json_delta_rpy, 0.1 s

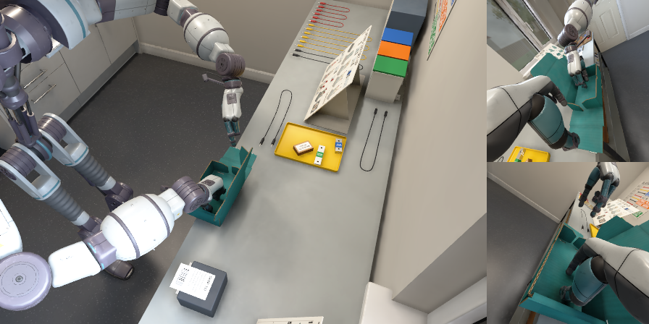R 602 66 804, 6 1 -100, 14 99 2, 16, tips 21 33 153, 23 83 155, 9 54 93. L 579 309 910, 13 -13 -98, -44 88 -18, 47, tips 21 -13 153, 22 -107 155, 8 -54 93. Base. Camera 960 -498 1878, -24 57 -79, 93 37 -1

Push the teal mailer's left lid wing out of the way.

{"right": {"grip": 0.17}, "left": {"position": {"x": 2.8, "y": -3.7, "z": 2.9}, "rotation": {"roll": 0.7, "pitch": -3.5, "yaw": -1.8}, "grip": 0.28, "thumb": {"thumb_x": 0.0, "thumb_y": -2.0, "thumb_z": 0.0}, "index": {"index_x": 0.0, "index_y": 3.3, "index_z": 0.0}}}
